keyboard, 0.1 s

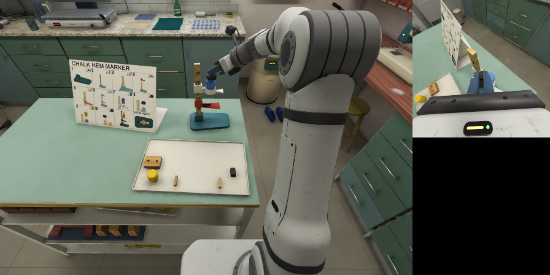R 24 378 706, -65 63 43, 59 4 81, 9. Base. Camera 667, 0 73 68, 100 0 0

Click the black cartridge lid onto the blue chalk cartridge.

> w6 x8
